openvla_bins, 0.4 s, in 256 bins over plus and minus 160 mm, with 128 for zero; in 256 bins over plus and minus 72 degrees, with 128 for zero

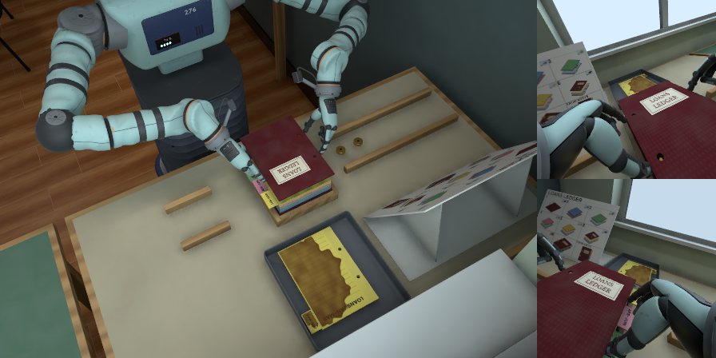R -30 -31 1140, 50 28 82, 43 74 -51, 45, tips 6 1 104, 10 80 105, 5 37 61. L 118 -100 1175, -38 69 62, -47 -72 51, 47, tips 12 2 104, 13 -79 105, 5 -37 63. Base. Camera 1809, -5 -56 -83

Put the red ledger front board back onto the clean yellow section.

125 129 128 128 128 128 138 128 128 128 128 128 128 128 128 128 127 129 128 128 128 128 96 127 126 129 128 128 128 128 128 128 128 128 128
